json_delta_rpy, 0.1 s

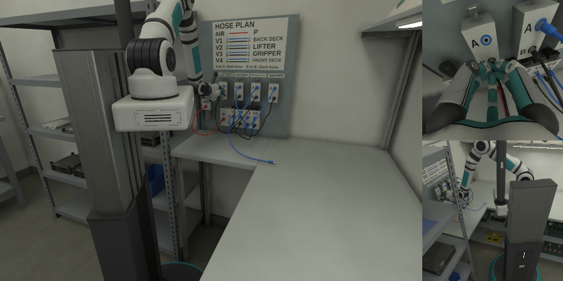R 295 659 271, 51 80 -32, 21 -47 -86, 9, tips 0 -13 147, 13 -4 146, 7 9 146, -7 10 147, -12 -4 147. Base. Camera 224 -713 530, 1 93 -37, 100 -2 -2

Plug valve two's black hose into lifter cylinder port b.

{"arm": {"position": {"x": -0.5, "y": 0.8, "z": 1.0}, "grip": 0.07, "thumb": {"thumb_x": 0.0, "thumb_y": -3.0, "thumb_z": 0.0}, "index": {"index_x": 3.0, "index_y": -1.0, "index_z": 0.0}, "middle": {"middle_x": 3.0, "middle_y": 3.0, "middle_z": 1.0}, "ring": {"ring_x": -2.0, "ring_y": 3.0, "ring_z": 1.0}, "little": {"little_x": -4.0, "little_y": -2.0, "little_z": 0.0}}}
